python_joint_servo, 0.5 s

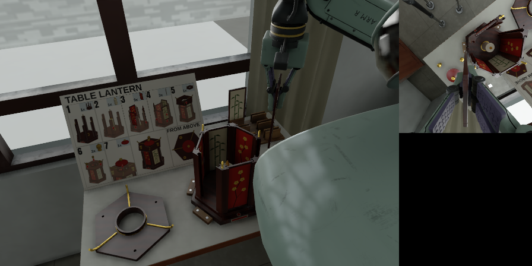R joints 74 116 -45 113 -46 115 -86, 522 -38 328, 2 -1 -100, 58 82 0, 4. Torso joints 603. Base. Camera 62 263 653, 76 -19 -62, -28 -96 -4
arm.servo_j([1.297, 2.020, -0.792, 1.964, -0.803, 2.002, -1.500])
arm.gripper.move(0.004)
torso.move(0.603)
base.move(0.000, 0.000, 0.000)

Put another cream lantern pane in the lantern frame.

arm.servo_j([1.222, 2.047, -0.794, 1.974, -0.761, 1.973, -1.501])
arm.gripper.move(0.000)
